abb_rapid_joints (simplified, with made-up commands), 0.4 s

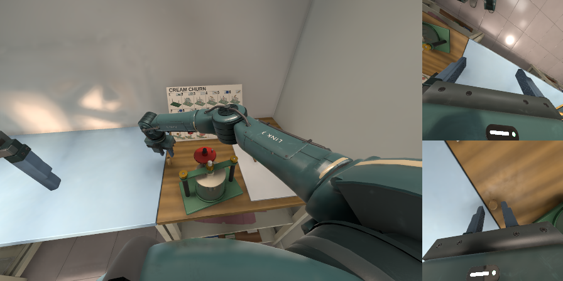R joints 83 -1 -104 45 -98 74 84, 610 -37 925, 17 -12 -98, -57 -82 0, 37. L joints 114 57 -84 122 -64 105 -111, 338 214 1201, 0 0 -100, 0 100 0, 110. Torso joints 472. Base. Camera 106 -35 1408, 69 -31 -66, -42 -91 0
T_ROB_R: MoveAbsJ [82.8,-0.8,-103.9,44.6,-97.9,73.5,83.7], v10, fine, tool0;
T_ROB_R: g_MoveTo 37.4;
T_ROB_L: MoveAbsJ [114.1,56.7,-83.9,122.0,-64.2,104.5,-110.6], v10, fine, tool0;
T_ROB_L: g_MoveTo 110.0;
Set_torso [471.7];
Set_base [0.0,0.0,0.0];

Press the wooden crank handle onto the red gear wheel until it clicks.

T_ROB_R: MoveAbsJ [78.8,-3.3,-104.8,38.9,-98.9,70.4,81.7], v100, fine, tool0;
Set_base [-0.1,-0.1,0.0];
